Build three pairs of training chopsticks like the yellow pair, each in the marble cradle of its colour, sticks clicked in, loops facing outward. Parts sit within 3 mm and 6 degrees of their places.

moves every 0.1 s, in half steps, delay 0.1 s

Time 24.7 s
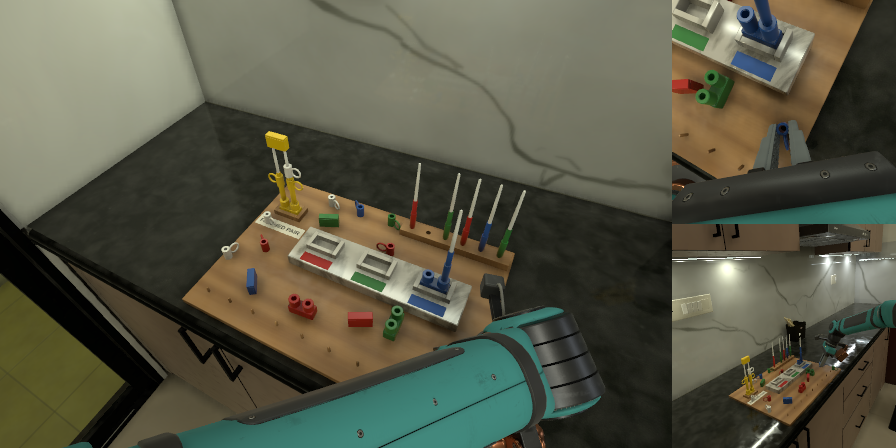C546 R536641313493591542599500516014

R498422514496484497500
R495392528496472497500
R494374540496460497500
R494366548496452499500
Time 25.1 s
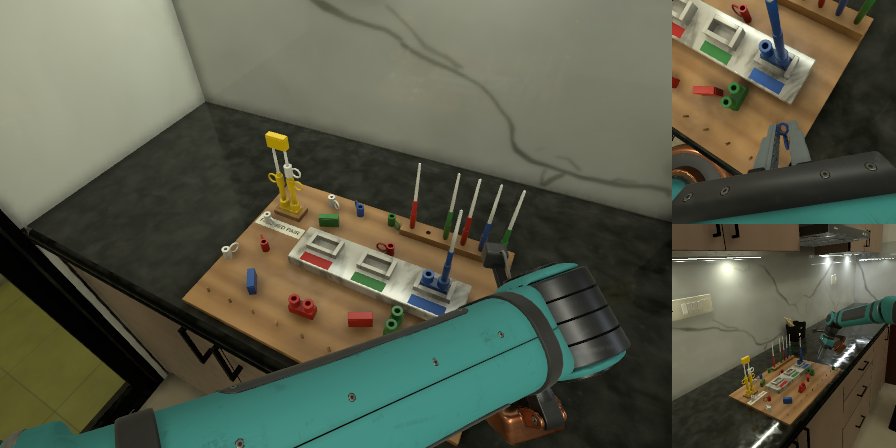C546 R536627316490592539596499527014

R497364551496448499500
R494362554497448501500
R493362555499446502500
R494362554501446503500
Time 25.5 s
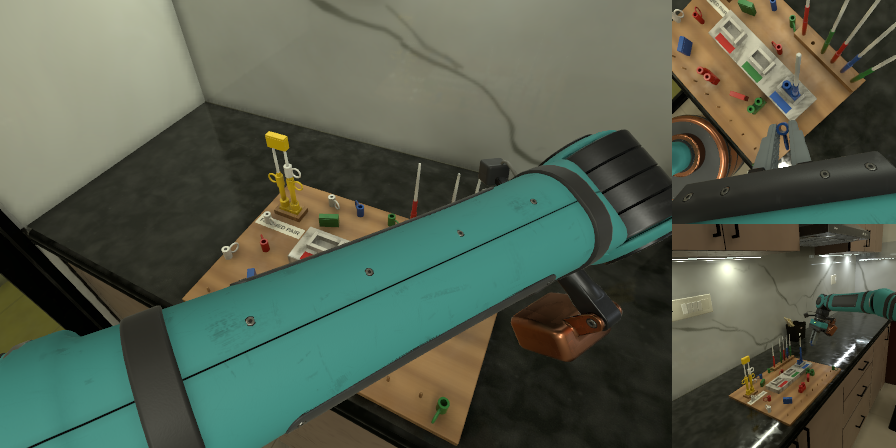C546 R535604325480593532584500554014

R494362554502446504500
R494364555503446505500
R492380554506446506500
R493442543505456506500
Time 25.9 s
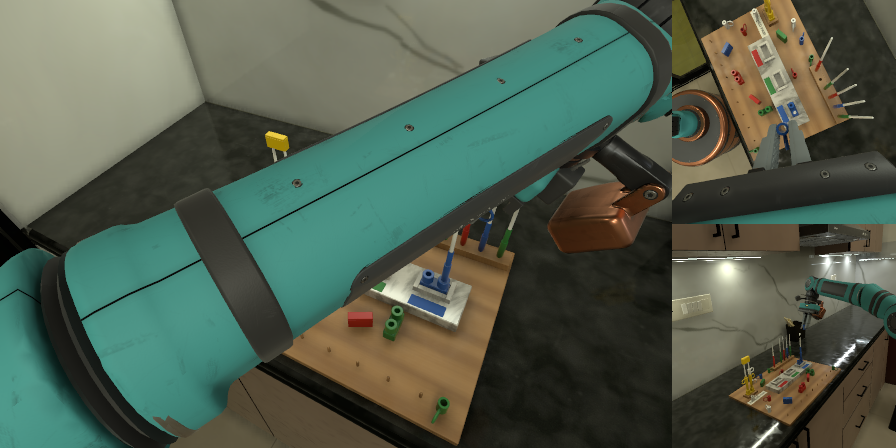C546 R534581335469592524563501578014

R495510531504468505500
R495554515
R496556505501492502500
R497536499
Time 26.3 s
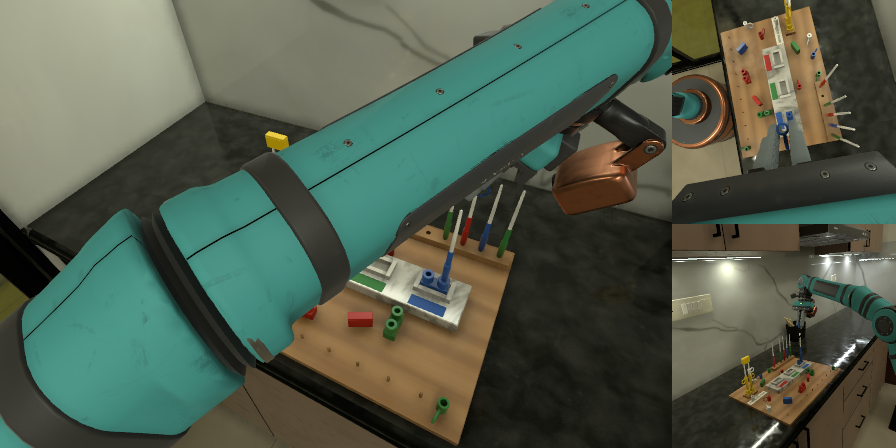C546 R534582340463591519548501588014

R497518499502500499500
R499506498
hold
hold
